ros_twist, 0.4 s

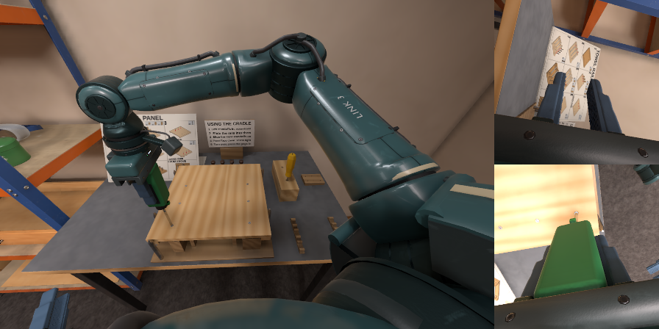R 445 -4 253, 1 1 -100, -89 46 0, 42. L 394 236 112, 100 -2 -2, 2 1 100, 26. Base. Head -32 38. Camera 101 -46 543, 67 -42 -62, -53 -85 0

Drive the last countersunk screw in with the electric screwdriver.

right_twist: {linear: {x: 0.006, y: -0.027, z: 0.055}, angular: {x: 0.00, y: 0.00, z: 0.00}}
right_gripper: {position: 0.032}
left_twist: {linear: {x: 0.000, y: 0.000, z: 0.000}, angular: {x: 0.00, y: 0.00, z: 0.00}}
left_gripper: {position: 0.026}
cmd_vel: {linear: {x: 0.000, y: 0.000}, angular: {z: 0.000}}
head: {pan: 0.00, tilt: 0.00}
